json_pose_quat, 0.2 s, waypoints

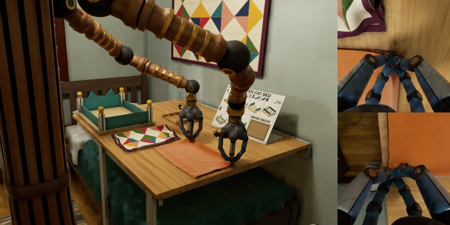R 717 -205 43, -1 0 -100, 71 71 0, 4, tips 0 -10 178, 16 -1 179, -1 14 177, -13 -2 180. L 719 132 44, 0 0 -100, 70 71 0, 5, tips 0 10 179, 12 1 179, 0 -15 178, -16 -1 178. Base. Camera -214 -1116 645, 51 81 -29, 85 -53 2
{"right": {"position": [0.717, -0.205, 0.043], "rotation": [0.003, -0.384, -0.923, -0.001], "gripper": 0.004, "thumb": [0.000, -0.010, 0.178], "index": [0.016, -0.001, 0.179], "middle": [-0.001, 0.014, 0.177], "ring": [-0.013, -0.002, 0.180]}, "left": {"position": [0.719, 0.132, 0.044], "rotation": [0.001, -0.381, -0.924, 0.002], "gripper": 0.005, "thumb": [0.000, 0.010, 0.179], "index": [0.012, 0.001, 0.179], "middle": [0.000, -0.015, 0.178], "ring": [-0.016, -0.001, 0.178]}, "base": [0.000, 0.000, 0.000]}

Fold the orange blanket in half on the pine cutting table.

{"right": {"position": [0.721, -0.204, 0.040], "rotation": [-0.001, -0.384, -0.923, -0.001], "gripper": 0.000, "thumb": [0.000, 0.014, 0.161], "index": [-0.020, 0.000, 0.153], "middle": [0.000, -0.018, 0.154], "ring": [0.026, 0.000, 0.151]}, "left": {"position": [0.722, 0.133, 0.042], "rotation": [-0.003, -0.382, -0.924, 0.000], "gripper": 0.000, "thumb": [0.000, -0.016, 0.161], "index": [-0.022, 0.000, 0.152], "middle": [0.000, 0.020, 0.153], "ring": [0.019, 0.000, 0.154]}}
